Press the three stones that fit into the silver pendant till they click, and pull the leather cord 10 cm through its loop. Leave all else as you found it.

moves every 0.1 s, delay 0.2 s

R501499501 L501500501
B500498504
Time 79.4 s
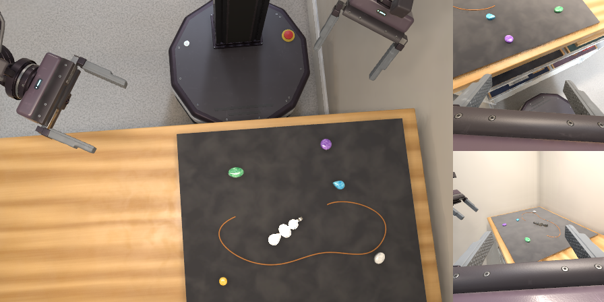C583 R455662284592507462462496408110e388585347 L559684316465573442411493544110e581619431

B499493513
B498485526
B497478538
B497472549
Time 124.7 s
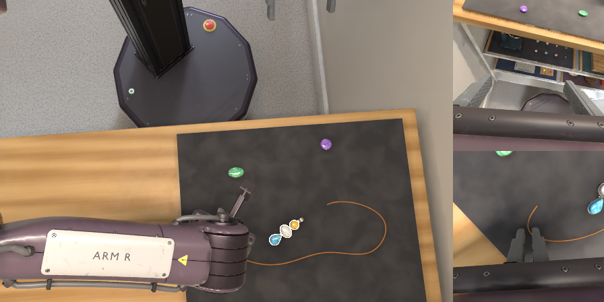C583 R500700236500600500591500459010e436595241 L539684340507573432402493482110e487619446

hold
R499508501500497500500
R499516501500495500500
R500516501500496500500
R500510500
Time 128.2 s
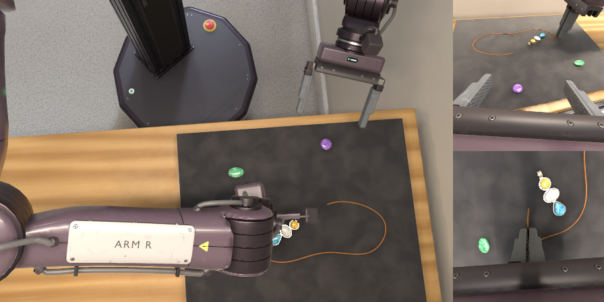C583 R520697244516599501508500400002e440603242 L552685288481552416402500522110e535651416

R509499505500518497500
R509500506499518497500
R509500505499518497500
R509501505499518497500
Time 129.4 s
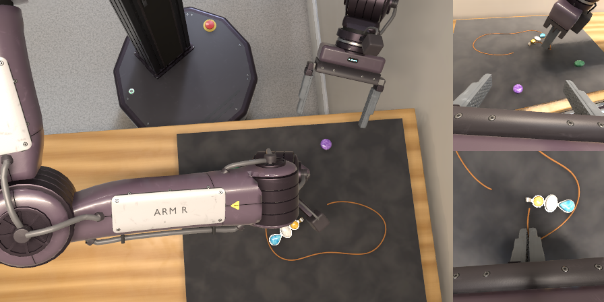C583 R533701250520596480430500428002e449613247 L552685288481552416402500522110e535651416

hold
hold
hold
hold
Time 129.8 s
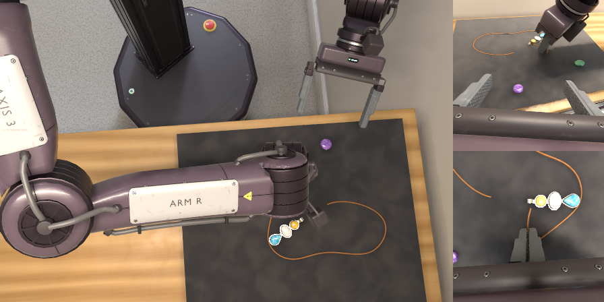C583 R534703251519596478424500435002e451615248 L552685288481552416402500522110e535651416

hold
L499499501
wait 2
R501500499 L499500501
R503502498500499500500
R503503497
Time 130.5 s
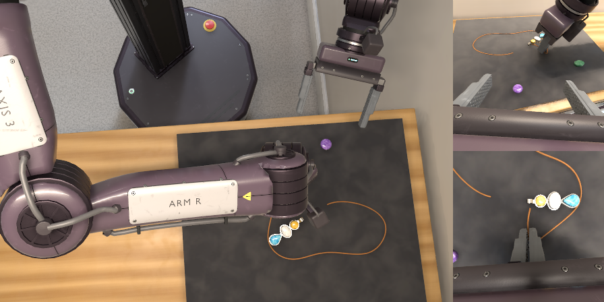C583 R534703251519596478424500435002e451615248 L552685288481552416402500522110e535651416

R502502497
R502502496 L499499501
R502502495
R502503495
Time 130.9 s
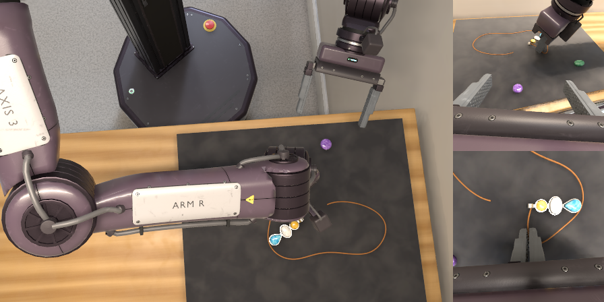C583 R536704249519596478425500434002e453615249 L552685288481552416402500522110e535651416

R503503494501501501500
R503502494503501503500
R504500495505502504500
R504500496506502504500
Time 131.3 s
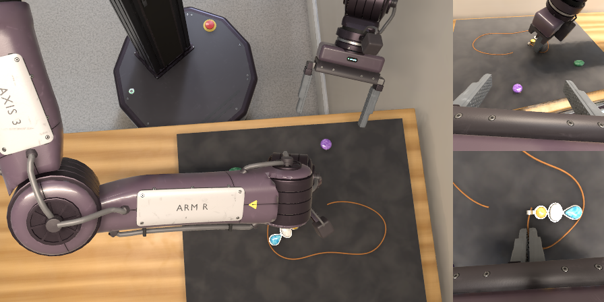C583 R537706246517596479424500435002e455615249 L552685289481552416402500522110e535651416

R503499496505502504500
R501499498503501503500
hold
hold
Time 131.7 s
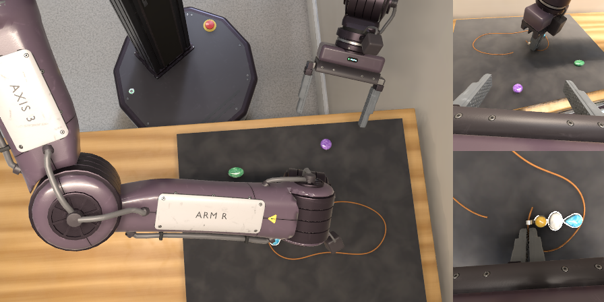C583 R539706244511598486423500437002e461615251 L552685288481552416402500522110e535651416

hold
hold
R498499500
hold
hold
